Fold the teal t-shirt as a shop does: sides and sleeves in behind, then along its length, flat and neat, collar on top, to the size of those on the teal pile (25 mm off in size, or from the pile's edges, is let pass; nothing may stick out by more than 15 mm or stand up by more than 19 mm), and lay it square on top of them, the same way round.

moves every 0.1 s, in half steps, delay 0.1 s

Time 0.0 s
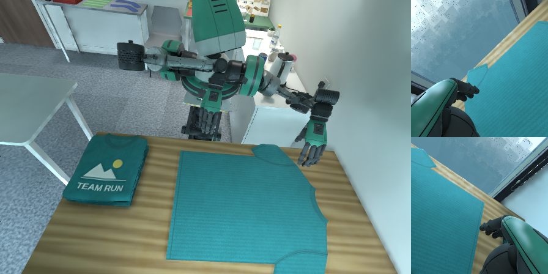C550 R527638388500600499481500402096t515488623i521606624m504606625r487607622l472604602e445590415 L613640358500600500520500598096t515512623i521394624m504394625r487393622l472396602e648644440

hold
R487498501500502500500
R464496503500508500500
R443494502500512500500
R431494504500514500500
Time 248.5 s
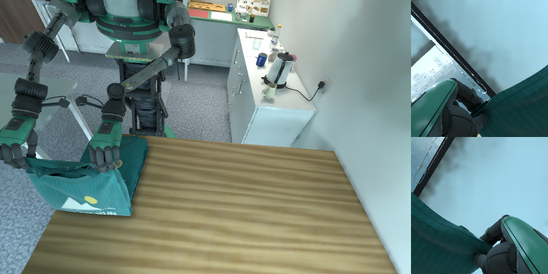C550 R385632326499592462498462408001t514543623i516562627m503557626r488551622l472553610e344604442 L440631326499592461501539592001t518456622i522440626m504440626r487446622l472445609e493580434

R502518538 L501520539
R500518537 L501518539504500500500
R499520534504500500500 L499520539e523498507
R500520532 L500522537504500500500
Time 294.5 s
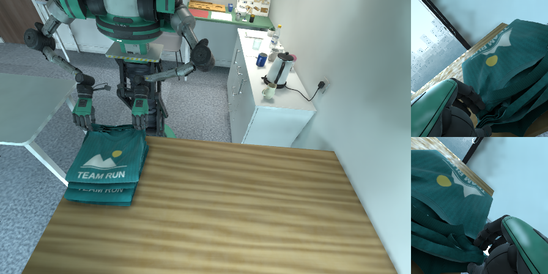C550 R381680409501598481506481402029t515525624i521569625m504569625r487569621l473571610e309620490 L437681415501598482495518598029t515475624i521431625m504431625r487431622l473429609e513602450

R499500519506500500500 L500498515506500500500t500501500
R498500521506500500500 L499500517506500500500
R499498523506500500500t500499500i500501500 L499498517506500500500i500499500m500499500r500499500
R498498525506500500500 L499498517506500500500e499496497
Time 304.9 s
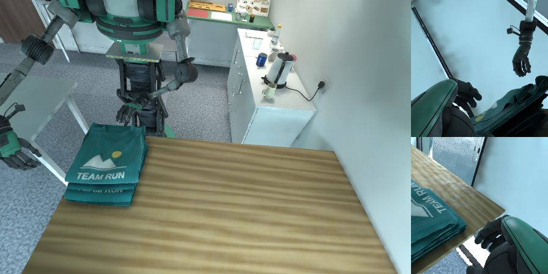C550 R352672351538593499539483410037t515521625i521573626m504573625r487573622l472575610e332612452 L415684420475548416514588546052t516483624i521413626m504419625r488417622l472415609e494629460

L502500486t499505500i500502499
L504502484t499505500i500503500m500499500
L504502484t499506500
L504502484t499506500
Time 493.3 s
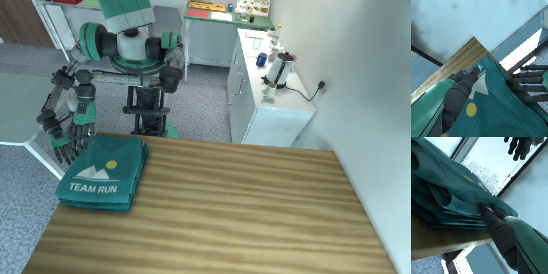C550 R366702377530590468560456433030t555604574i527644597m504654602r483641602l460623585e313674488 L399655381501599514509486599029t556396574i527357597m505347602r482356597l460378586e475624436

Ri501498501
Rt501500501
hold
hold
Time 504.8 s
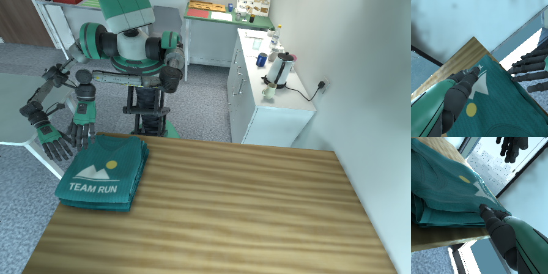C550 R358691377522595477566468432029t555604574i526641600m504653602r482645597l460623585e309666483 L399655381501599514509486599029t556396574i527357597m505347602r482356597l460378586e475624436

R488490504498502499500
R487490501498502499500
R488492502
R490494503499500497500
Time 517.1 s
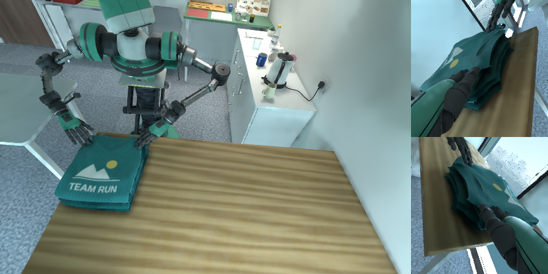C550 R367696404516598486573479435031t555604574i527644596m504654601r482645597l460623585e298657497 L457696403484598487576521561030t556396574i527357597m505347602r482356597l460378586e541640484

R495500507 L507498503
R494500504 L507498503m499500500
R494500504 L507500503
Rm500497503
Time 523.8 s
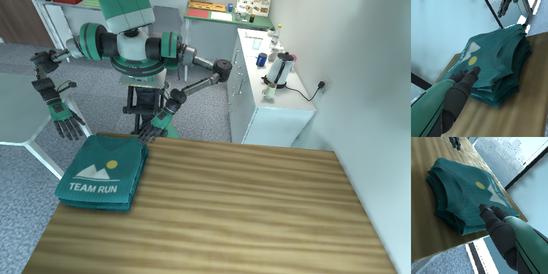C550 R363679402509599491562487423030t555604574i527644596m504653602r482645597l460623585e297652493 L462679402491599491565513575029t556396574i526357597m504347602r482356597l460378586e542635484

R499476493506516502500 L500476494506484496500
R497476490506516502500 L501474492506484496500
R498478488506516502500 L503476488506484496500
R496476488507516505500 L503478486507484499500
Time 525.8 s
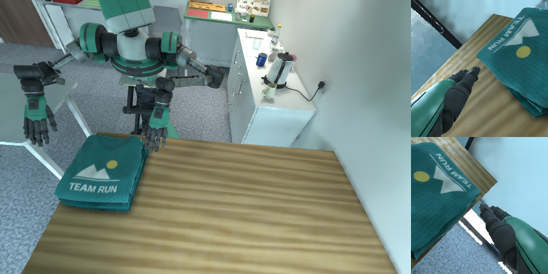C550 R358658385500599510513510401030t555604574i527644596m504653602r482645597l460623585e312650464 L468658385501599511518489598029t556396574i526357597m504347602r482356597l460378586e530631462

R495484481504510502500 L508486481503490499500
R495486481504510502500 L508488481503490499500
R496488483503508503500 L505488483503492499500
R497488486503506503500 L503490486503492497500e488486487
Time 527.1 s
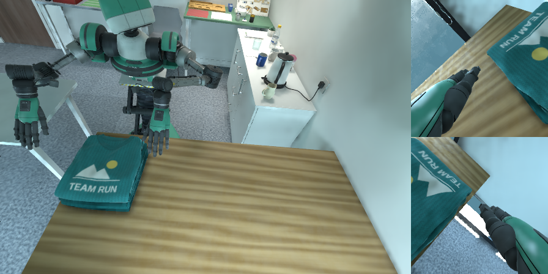C550 R356656380499599512507512401030t555604574i527644596m504653602r482645597l460623585e314648461 L470655380501599514509486599029t556396574i526357597m504347602r482356597l460378586e526629458

R491520505494492498500
R492520503493492497500
R490522504493492497500
R491522505493490497500
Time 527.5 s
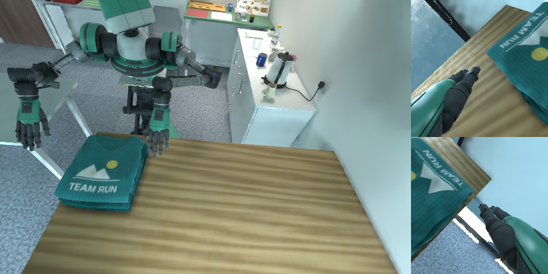C550 R355660380501600507512507401030t555604574i527644596m504653602r482645597l460623585e311651465 L470655380501599514509486599029t556396574i526357597m504347602r482356597l460378586e526629458

R491524505492490499500
R491524505490490498500
R491526507491490496500
R491526505491490496500e478504532
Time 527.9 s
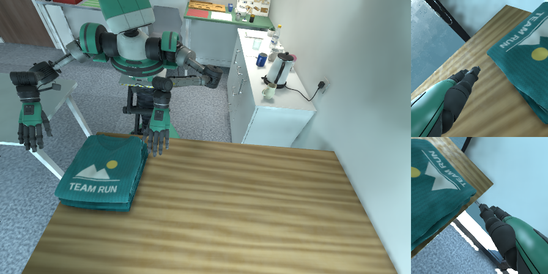C550 R353665381502600501519501402030t555604574i527644596m504653602r482645597l460623585e307653472 L470655380501599514509486599029t556396574i526357597m504347602r482356597l460378586e526629458

R493528506491490496500
R493528506490488498500
R493528506491488496500
R493528506491488496500
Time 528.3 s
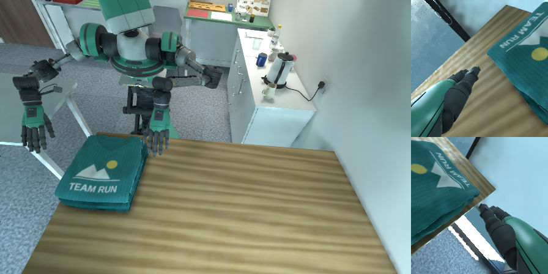C550 R351671382504600495527494404030t555604574i527644596m504653602r482645597l460623585e304654478 L470655380501599514509486599029t556396574i526357597m504347602r482356597l460378586e526629458

R493530506491488496500
R495530507488488497500
R493530506488488497500
R495530507488488497500
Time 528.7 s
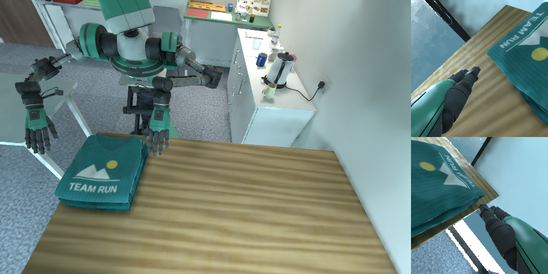C550 R350677383507599487535486407030t555604574i527644596m504653602r482645597l460623585e301655485 L470655380501599514509486599029t556396574i526357597m504347602r482356597l460378586e526629458

R498530506491488496500
R498530506489486495500
R498530506489486495500
R498532506488488497500
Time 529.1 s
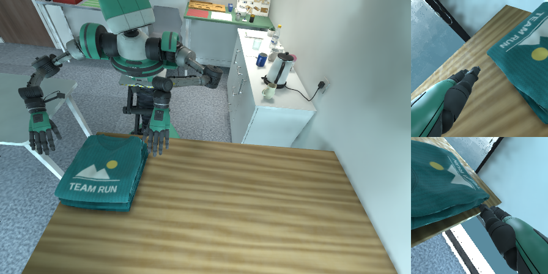C550 R350683383511597481543478412030t555604574i527644596m504653602r482645597l460623585e299655490 L470655380501599514509486599029t556396574i526357597m504347602r482356597l460378586e526629458

R500532504491488496500
R500532504493490495500
R503534503495490496500
R503536503495490496500
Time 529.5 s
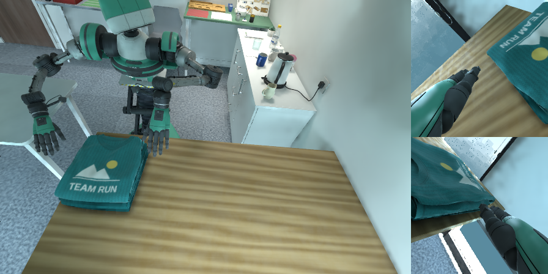C550 R350689384515596475548471417030t555604574i527644596m504653602r482645597l460623585e299656493 L470655380501599514509486599029t556396574i526357597m504347602r482356597l460378586e526629458

R505538504493490495500
R505538504493492495500
R507536503493492495500
R509534504495490496500
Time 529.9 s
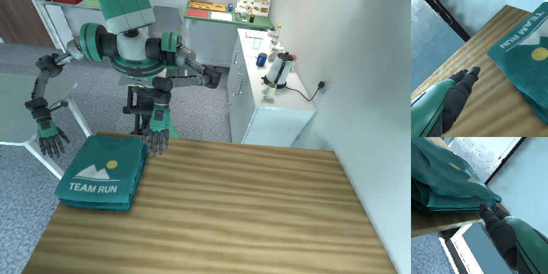C550 R351697384520594472553466422030t555604574i527644596m504653602r482645597l460623585e300659495 L470655380501599514509486599029t556396574i526357597m504347602r482356597l460378586e526629458

R509532504495490496500
R509528504495490496500
R507524503493492495500
R507522503493492495500
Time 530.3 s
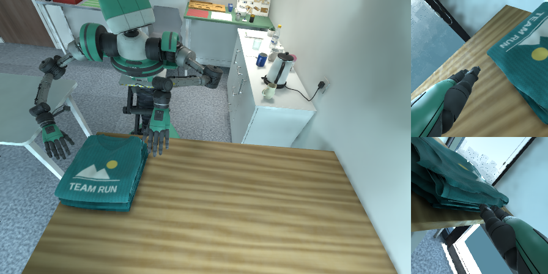C550 R353703385524592470557462427030t555604574i527644596m504653602r482645597l460623585e302663496 L470655380501599514509486599029t556396574i526357597m504347602r482356597l460378586e526629458

R508518501495492496500
R510512502495492496500
R510506502495492496500
R510504502
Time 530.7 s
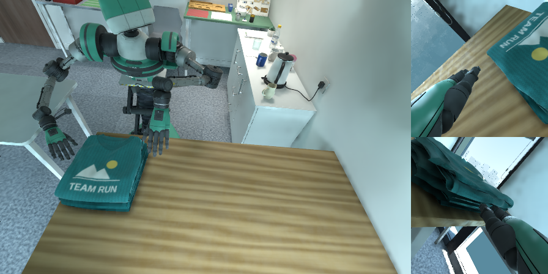C550 R355707385529590468560457432030t555604574i527644596m504653602r482645597l460623585e304667496 L470655380501599514509486599029t556396574i526357597m504347602r482356597l460378586e526629458

R508500501498498499500
R509500499
R511498500
R511498500
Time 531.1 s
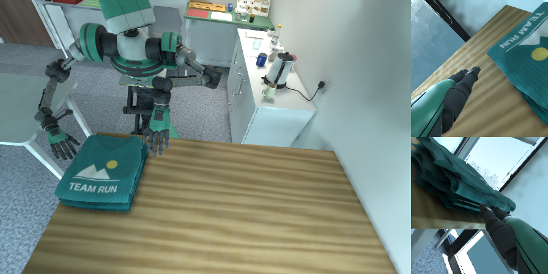C550 R357707385530590468560456434030t555604574i527644596m504653602r482645597l460623585e305668496 L470655380501599514509486599029t556396574i526357597m504347602r482356597l460378586e526629458

R510500502
R511500500
R511498500
R509498499
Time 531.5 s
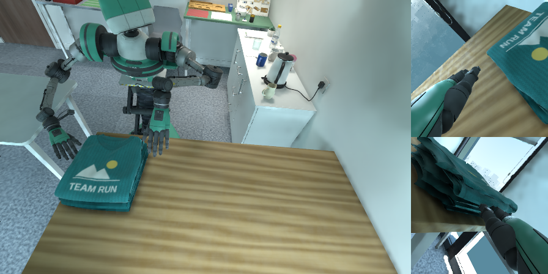C550 R359707385530590468560456434030t555604574i527644596m504653602r482645597l460623585e305668495 L470655380501599514509486599029t556396574i526357597m504347602r482356597l460378586e526629458

R509500499
R509500499
R508500501
R508500501
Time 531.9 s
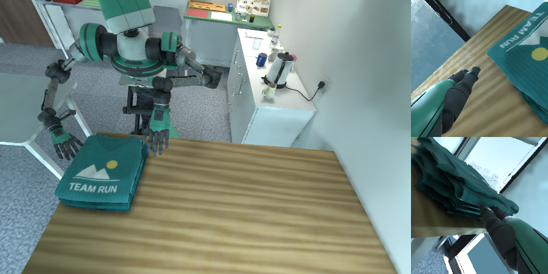C550 R361707385530590468560456434030t555604574i527644596m504653602r482645597l460623585e305668495 L470655380501599514509486599029t556396574i526357597m504347602r482356597l460378586e526629458

hold
hold
R500498500
hold
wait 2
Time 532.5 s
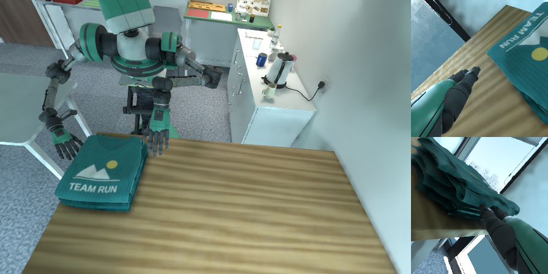C550 R361707385530590468560456434030t555604574i527644596m504653602r482645597l460623585e305669495 L470655380501599514509486599029t556396574i526357597m504347602r482356597l460378586e526629458

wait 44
R502500501
R504500500
R506500500
R506498500
R506498500i500499501
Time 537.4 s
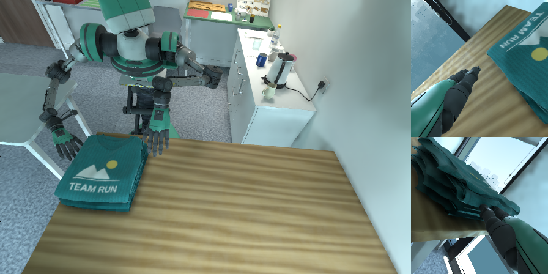C550 R362707385530590467560456434030t555604574i526644596m504653602r482645597l460623585e306669495 L470655380501599514509486599029t556396574i526357597m504347602r482356597l460378586e526629458

R506498500
R506500500
hold
hold
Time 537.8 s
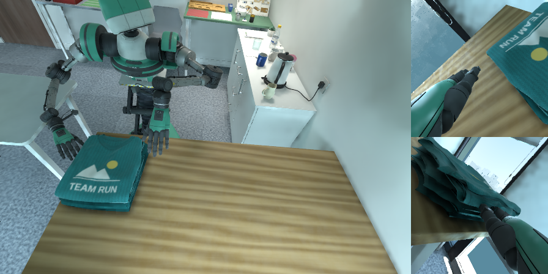C550 R363707385530590467560455434030t555604574i526643597m504653602r482645597l460623585e306669495 L470655380501599514509486599029t556396574i526357597m504347602r482356597l460378586e526629458

hold
Ri502500500
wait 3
R504500502
hold
R504500502i502500499
hold
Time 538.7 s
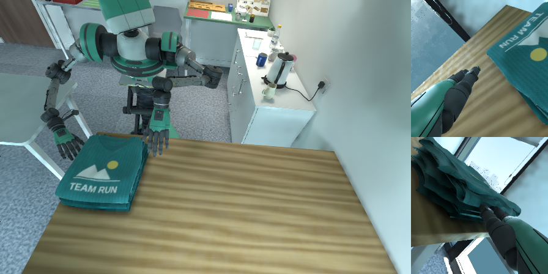C550 R364707385530590467560456434030t555604574i526643597m504653602r482645597l460623585e306669495 L470655380501599514509486599029t556396574i526357597m504347602r482356597l460378586e526629458

R502498501
hold
Ri502500501
R497498501
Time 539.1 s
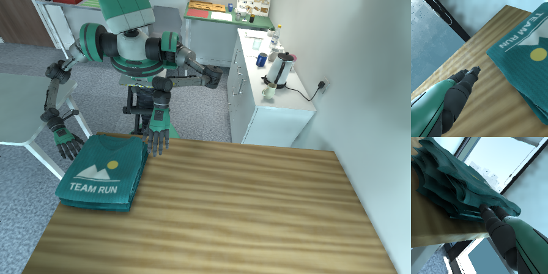C550 R364707385530590468560456433030t555604574i527643596m504653602r482645597l460623585e306669495 L470655380501599514509486599029t556396574i526357597m504347602r482356597l460378586e526629458

hold
R497496501
R498494499
R498492499
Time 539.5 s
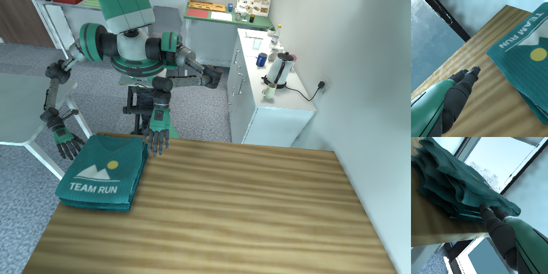C550 R363706385530590468560456434030t555604574i528643597m504653602r482645597l460623585e305669495 L470655380501599514509486599029t556396574i526357597m504347602r482356597l460378586e526629458

R498492499i499500500
R500490500
R500490500
R500490500
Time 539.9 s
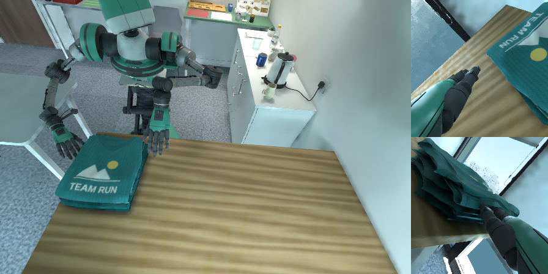C550 R363704385530590468560456434030t555604574i527643597m504653602r482645597l460623585e305668494 L470655380501599514509486599029t556396574i526357597m504347602r482356597l460378586e526629458

R502492501
R504494500
R507496499
R509496499
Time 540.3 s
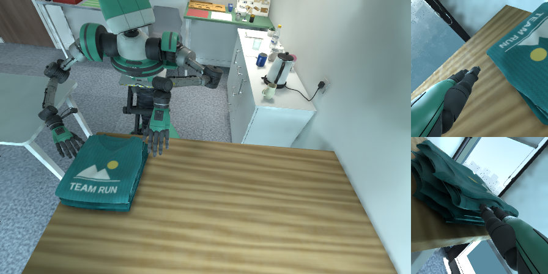C550 R364703385530590468560456434030t555604574i527643597m504653602r482645597l460623585e305668494 L470655380501599514509486599029t556396574i526357597m504347602r482356597l460378586e526629458

R509494499
hold
R503494499
R500494500
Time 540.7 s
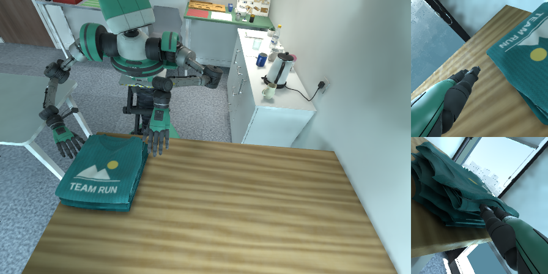C550 R365702385530590468560456434030t555604574i527643597m504653602r482645597l460623585e305668494 L470655380501599514509486599029t556396574i526357597m504347602r482356597l460378586e526629458

R500492500
R498492499
R498492499
R496492500
